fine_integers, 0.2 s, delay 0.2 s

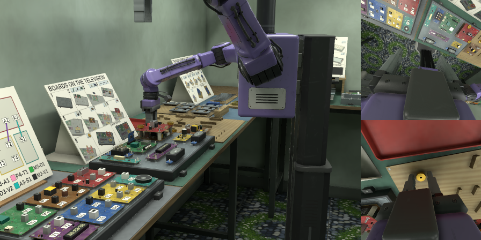R 505 -418 826, 0 0 -100, -21 -98 0, 34. L 407 195 1287, 0 0 -100, 0 -100 0, 94. Base. Camera 133 1513 1275, 12 -97 -21, -99 -13 1
50466,-41835,82639,31215,-3327,10,3420,40728,19545,128688,-31416,-3,5,9400,0,0,0

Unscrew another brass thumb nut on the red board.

50446,-41552,90435,31211,-3409,31,3420,40727,19572,128687,-31420,-3,3,9400,0,0,-1
